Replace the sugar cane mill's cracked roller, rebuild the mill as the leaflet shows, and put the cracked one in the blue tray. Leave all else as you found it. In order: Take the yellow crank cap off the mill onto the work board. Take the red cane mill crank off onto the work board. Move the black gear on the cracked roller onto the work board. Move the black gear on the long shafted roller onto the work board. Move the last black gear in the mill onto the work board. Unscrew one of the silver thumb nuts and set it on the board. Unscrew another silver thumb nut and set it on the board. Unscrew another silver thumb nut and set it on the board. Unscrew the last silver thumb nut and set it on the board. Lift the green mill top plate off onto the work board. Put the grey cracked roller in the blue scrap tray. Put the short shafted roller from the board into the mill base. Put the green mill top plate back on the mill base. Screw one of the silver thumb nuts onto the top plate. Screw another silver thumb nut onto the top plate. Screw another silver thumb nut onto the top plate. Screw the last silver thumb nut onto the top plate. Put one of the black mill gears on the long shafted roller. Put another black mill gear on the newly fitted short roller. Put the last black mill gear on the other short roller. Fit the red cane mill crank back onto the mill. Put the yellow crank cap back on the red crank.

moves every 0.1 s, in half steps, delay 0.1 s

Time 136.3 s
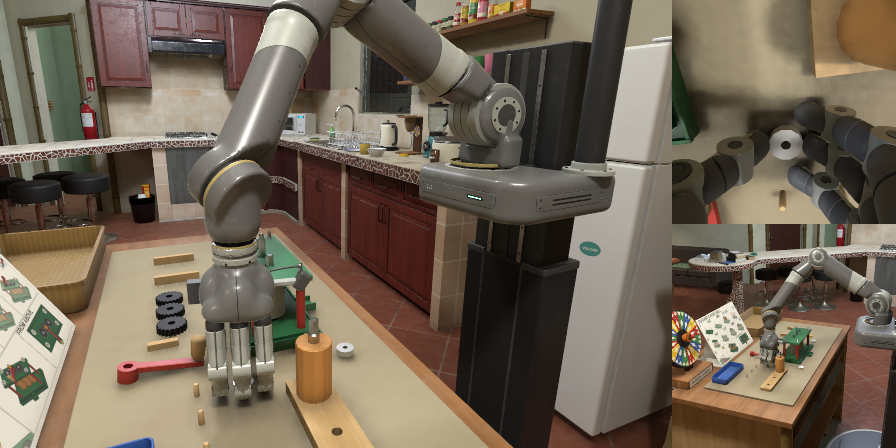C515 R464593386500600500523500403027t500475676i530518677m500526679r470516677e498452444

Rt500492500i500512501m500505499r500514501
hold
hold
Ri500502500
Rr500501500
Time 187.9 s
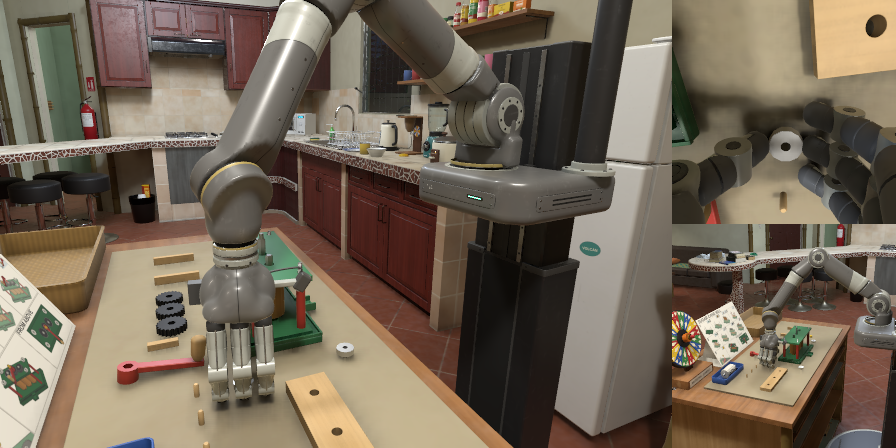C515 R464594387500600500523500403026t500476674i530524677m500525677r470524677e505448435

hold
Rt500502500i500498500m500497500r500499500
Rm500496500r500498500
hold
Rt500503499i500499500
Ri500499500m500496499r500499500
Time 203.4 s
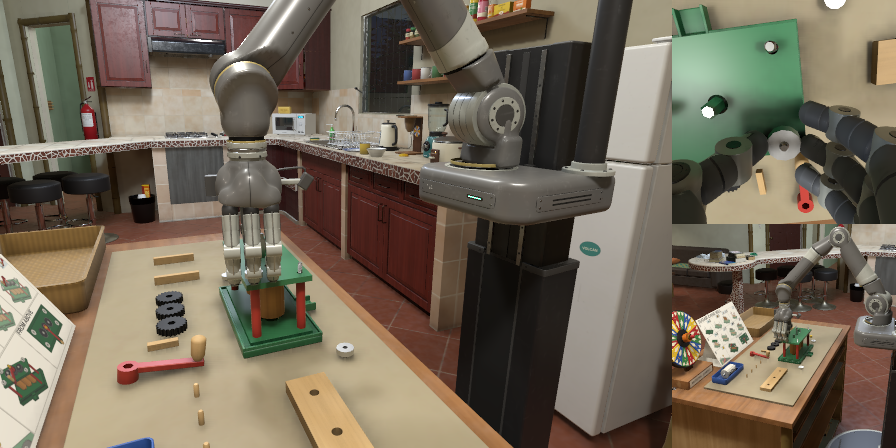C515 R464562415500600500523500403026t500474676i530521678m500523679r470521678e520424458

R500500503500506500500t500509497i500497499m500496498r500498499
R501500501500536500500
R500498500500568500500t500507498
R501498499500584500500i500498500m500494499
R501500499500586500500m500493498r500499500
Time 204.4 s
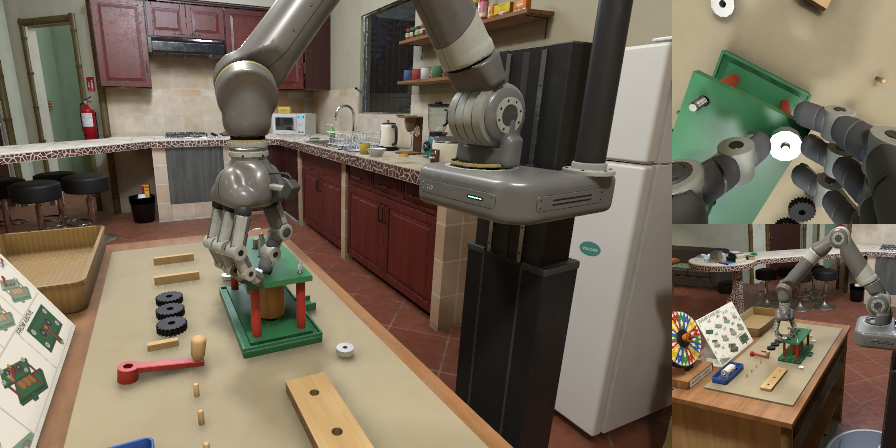C515 R465562415500600500432500427024t500476675i530516677m500524679r470519677e524423451

Rt500496500i500505500m500504500r500505500
R500502500t500496500i500506500m500505500r500506500
Rt500490500i500512501m500507500r500510501
Rt500492500i500511501m500505499r500509501
Ri500509501r500507501
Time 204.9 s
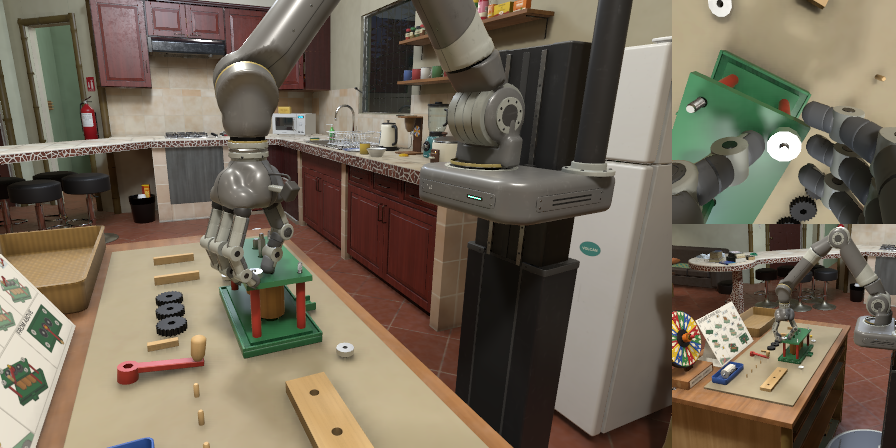C515 R464562415500600500432500427038t500470675i530526677m500531679r470527678e524423451

hold
Rr500502500
hold
Ri500501500
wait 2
R500476500500492500500i500499500r500499500
R506454500500482500500t500503500i500498500m500498500r500498500
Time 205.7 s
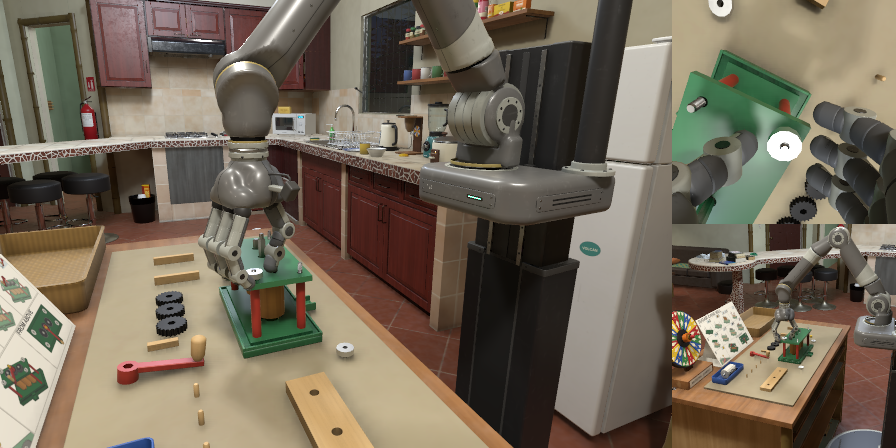C515 R464562415500600500432500426044t500465675i530532678m500533678r470532678e524423451

R538454495500470500500t500500501i500499500m500500501r500499500
R572468489499460499500t500504500i500498500m500498500r500498500
R595484486501458499500t500502500m500497500
R603496486501460499500t500503500i500498500m500498500
R603514486500456500500t500501500i500499500m500498500
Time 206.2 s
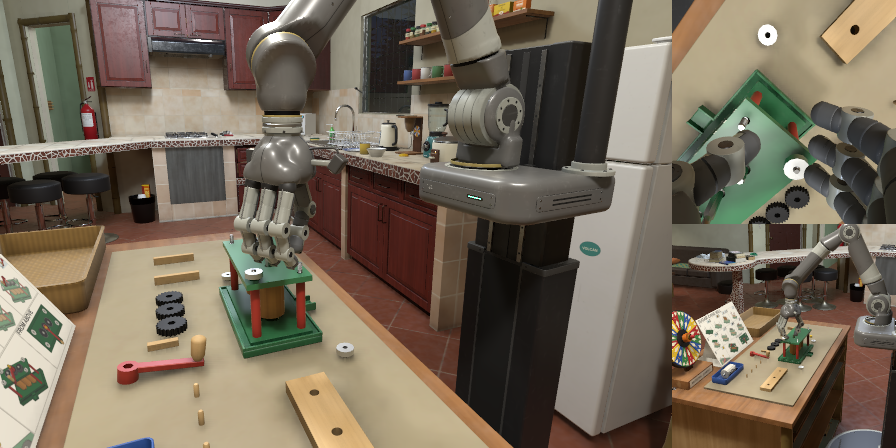C515 R481553412500600500460500409039t500468676i530530678m500531678r470530678e535416456

R596530487500454500500
R578558489501452499500
R554582491500450497500
R527596495500454497500
R508594500500462500500
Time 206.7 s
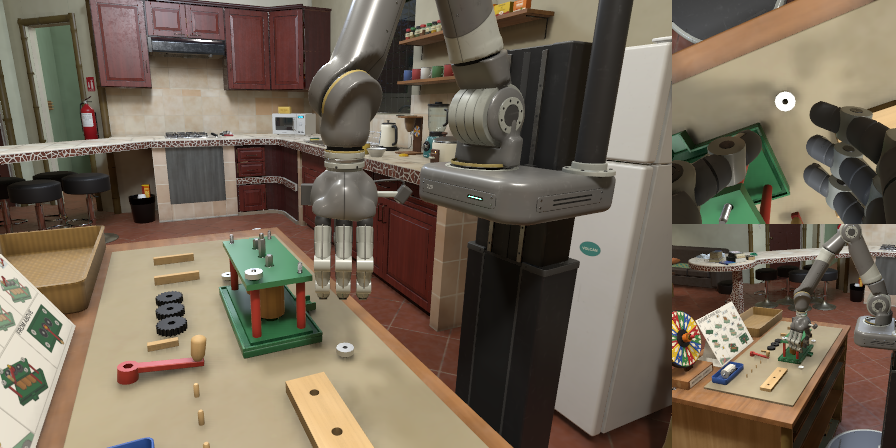C515 R502568409500600500504500400037t500469676i530529678m500530678r470530678e538416453

R501574501500472500500
R500550500499480499500
R500524500
R499506501499498501500
hold
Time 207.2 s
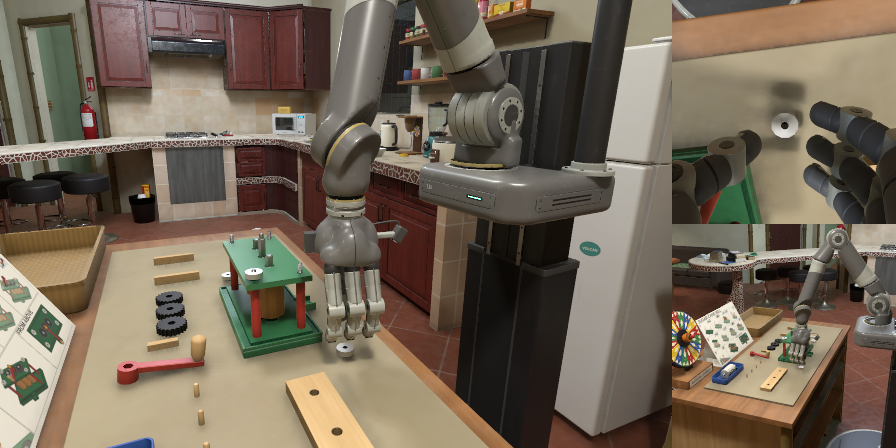C515 R502583410501600500524500403037t500469676i530529678m500530678r470530678e526425445

R500498500
R500502500
R500516500
R500532500
R500540500
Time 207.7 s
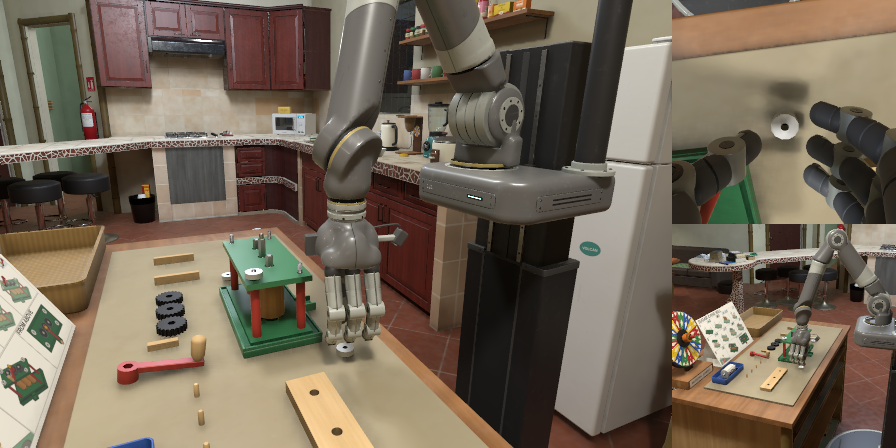C515 R502585410500600500524500403037t500469676i530529678m500530678r470530678e525425444

R500540500
R500532503t500503500i500499500m500498500r500499500
R501522501t500501500i500498500r500498500
R500512500t500503500
Rt500500501
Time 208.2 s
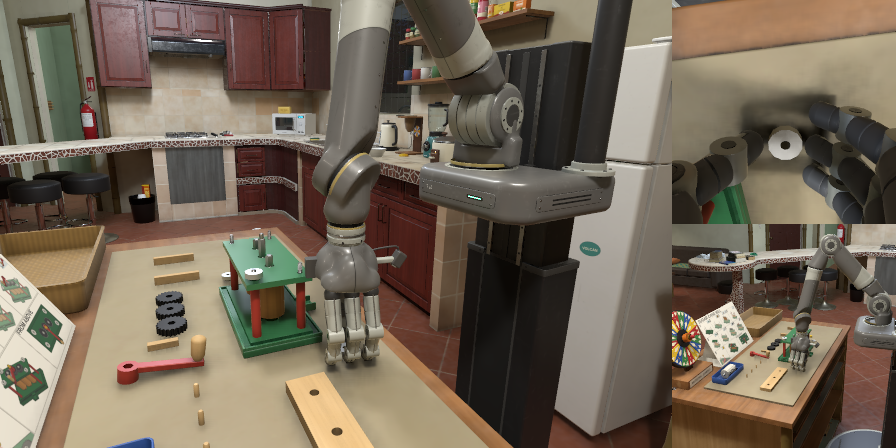C515 R502594410500600500524500403034t500470676i530528678m500528678r470529678e521431438

Rt500500501
Rt500505500i500492500m500492500r500492500
Ri500490500m500490500r500490500
Rt500506500i500495500m500495500r500495500
Rt500506500i500495500m500502500r500495500
Rt500503499i500500499m500498499r500500499
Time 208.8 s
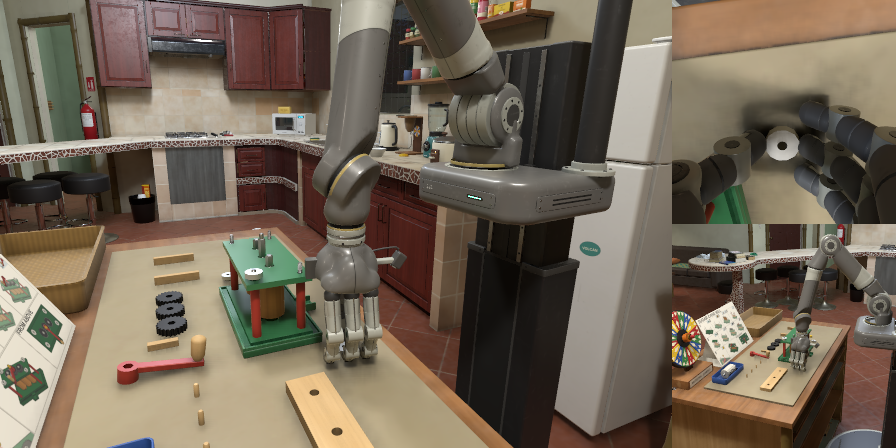C515 R502594410500600500523500403025t500473676i530520678m500522678r470520678e521432437

Rt500505498i500498499m500495499r500498499
Rt500507497i500498499r500498499
Rm500495499
hold
Ri500499500m500495499r500499500
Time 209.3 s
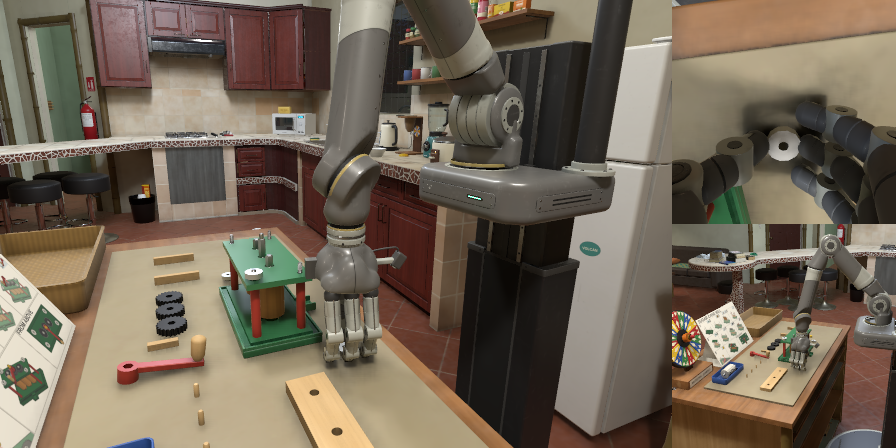C515 R502594410500600500524500403023t500475676i530518677m500522678r470518677e521432437

hold
hold
R500480500
R500456500
R500430500
R500414500i500499500m500493498r500499500
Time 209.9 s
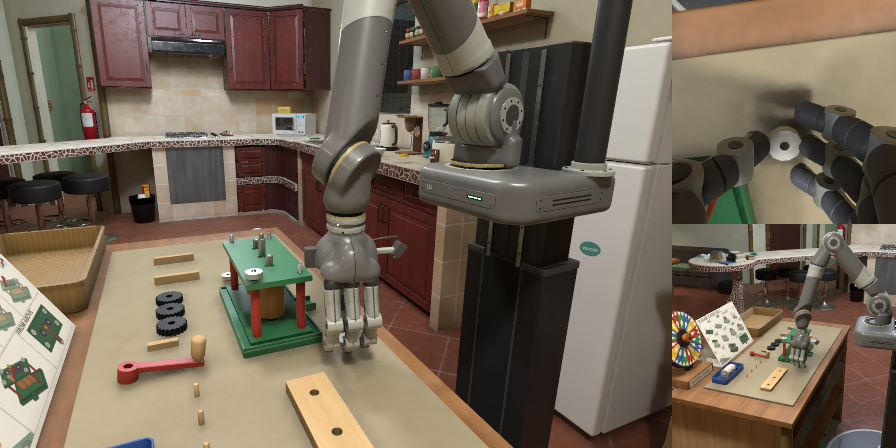C515 R502587410500600500524500403023t500476675i530517677m500523679r470517677e523428441

R500404500
R499402501
R493402504
R482408510
R457430522
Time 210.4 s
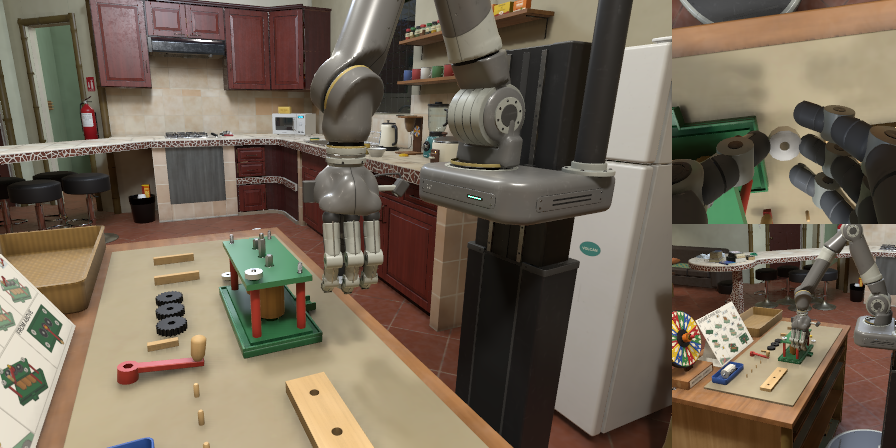C515 R501561410499600500524500403023t500476675i530516677m500523679r470517677e538415456

R431456534
R420482542
R423496542
R440502534t500505499m500492497
R459502522
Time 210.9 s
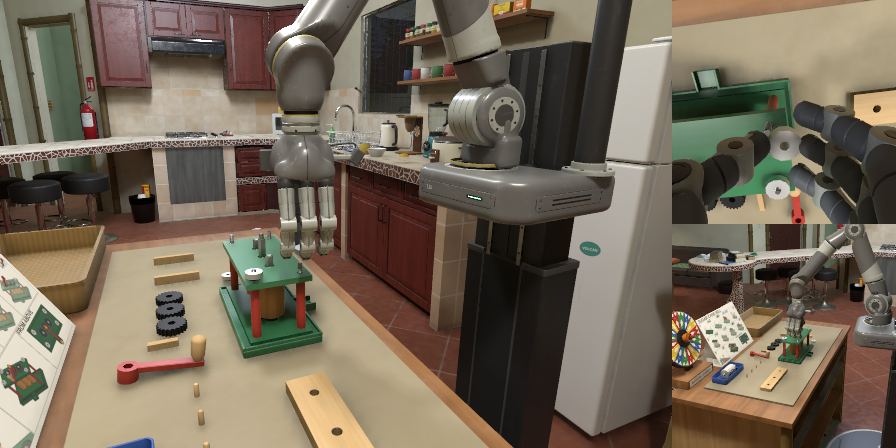C515 R483553420500600500523500403023t500476675i530516677m500523679r470517677e538414463

R480500509
R494500503
hold
hold
R514506503
R526514505
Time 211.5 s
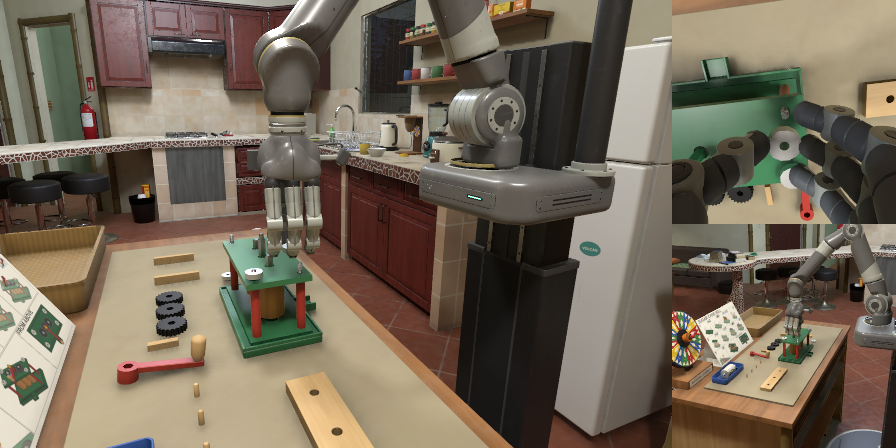C515 R479553422500600500524500403023t500476676i530516677m500523679r470517677e535415464

R521516504
R509516503
R500518500
R500516500
R500508500
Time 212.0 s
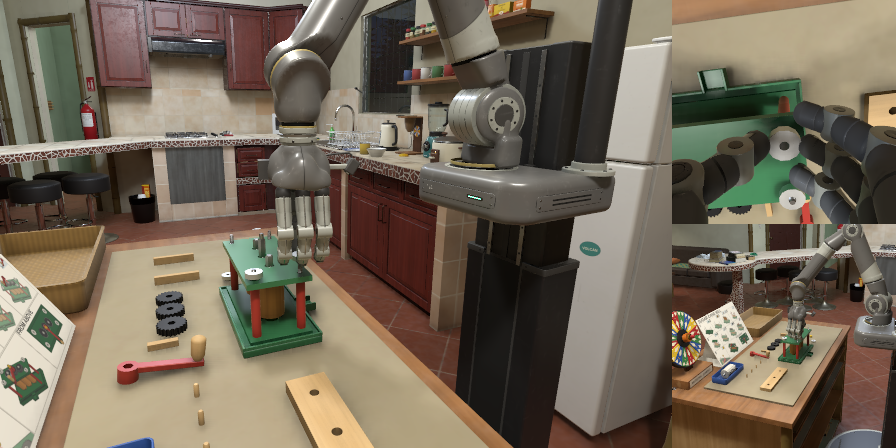C515 R483558423500600500524500403023t500476676i530516677m500523679r470517677e535415463

hold
hold
R500508500t500507498i500499500m500491497r500499500
R500516500t500505499m500493498
R500514500t500502500m500498500
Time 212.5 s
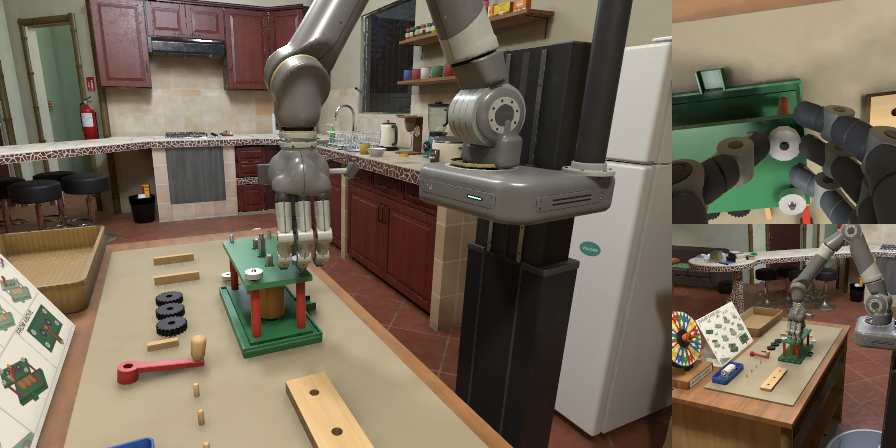C515 R483560423500600500524500403023t500476676i530516677m500523679r470516677e533416463

Rt500499500i500501500m500501500r500501500
Rt500498500i500503500m500503500r500503500
Rt500497500i500505500m500504500r500505500
R500500500t500496500i500506500m500505500r500506500
Rt500489500i500513501m500508500r500513501
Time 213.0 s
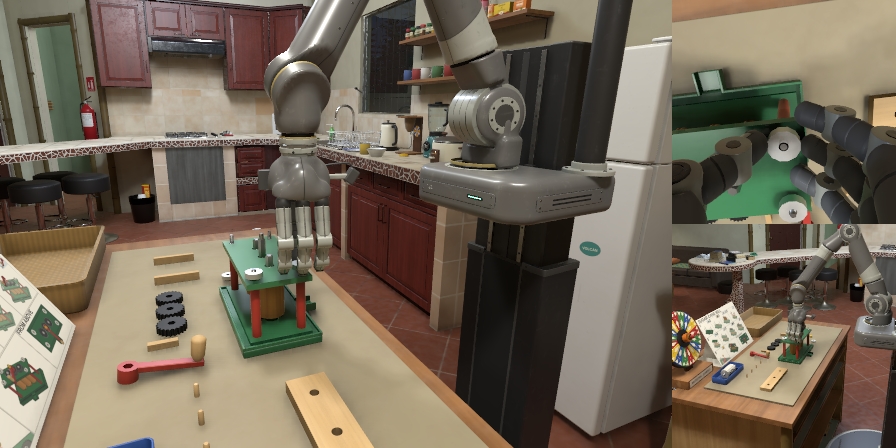C515 R483561423500600500524500403028t500474676i530518677m500525679r470518677e532416462

Rt500492500i500512501r500512501
Rt500495500i500510501
Rm500502499
R503500497r500502500
R520500488
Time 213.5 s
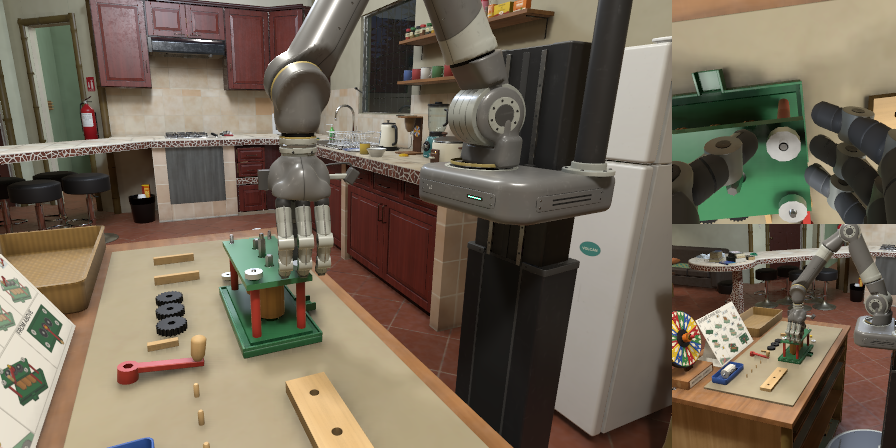C515 R483561423500600500524500403044t500465676i530531678m500533679r470531678e532416462

R536500477
R539500468
R529500464
R511502460t500502499
R495502459t500503499
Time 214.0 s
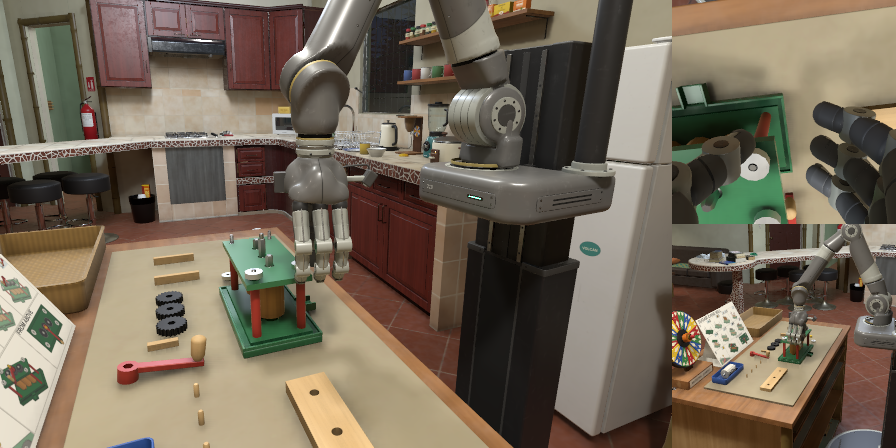C515 R490561417500600500523500403046t500463677i530532678m500533678r470532678e535415460

R478500462
R464498471t500503499
R455500489
R453502505t500499500
R461502520
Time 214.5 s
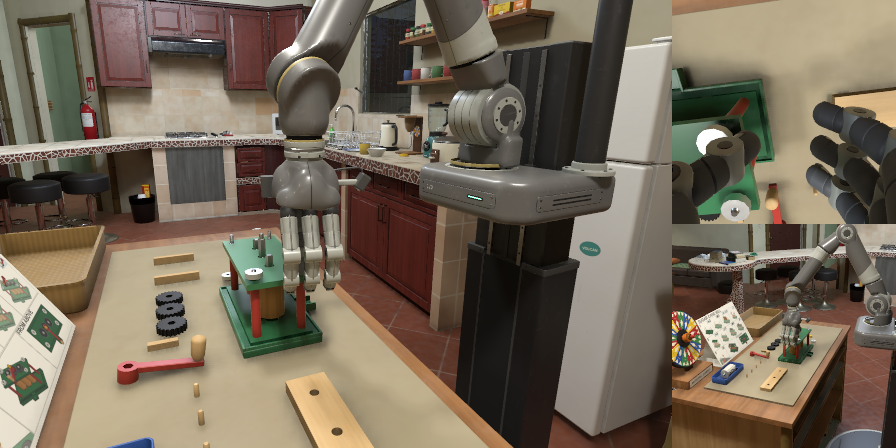C515 R485561408500600500523500403041t500469675i530532678m500533678r470532678e531418456

R472502532t500496501
R488500541
R502500547t500493502
R520500542t500492502
R537502531t500493502
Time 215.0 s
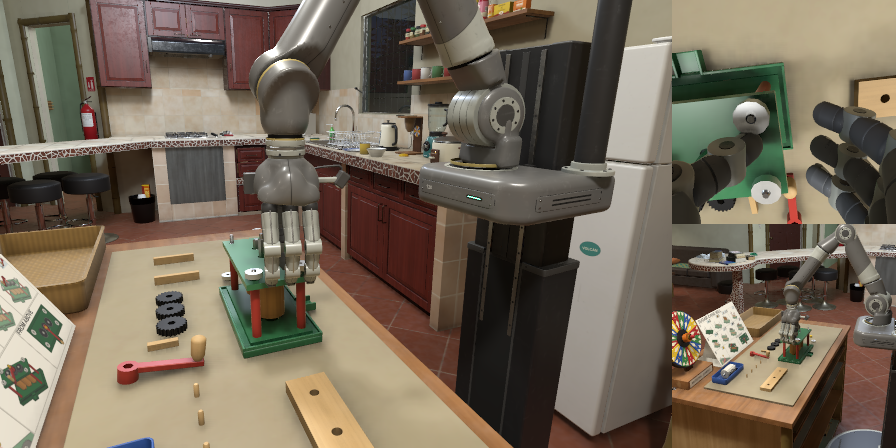C515 R478561416500600500524500403041t500469675i530532678m500533678r470532678e529418459

R543502513
R542500496
R534500482t500501500
R526500470t500502499
R512500462t500503499
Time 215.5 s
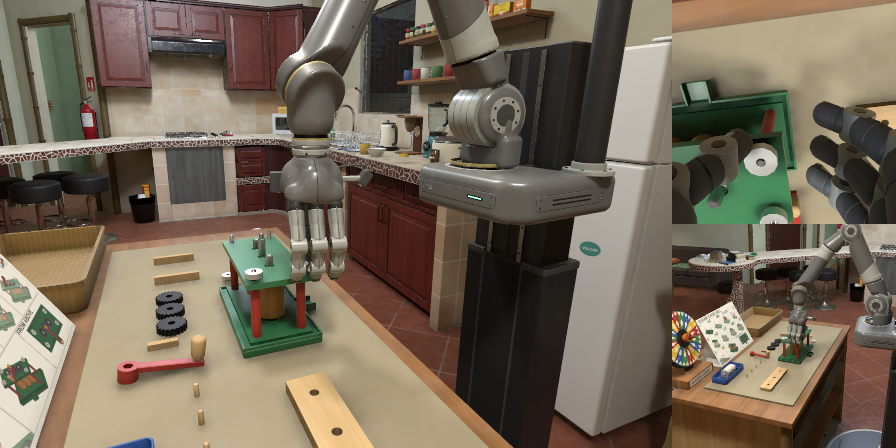C515 R489562418500600500524500403049t500461677i530532678m500533678r470532678e534416460

R495500459t500505499
R478500462t500506499
R463500469t500506499
R449500487
R455500506
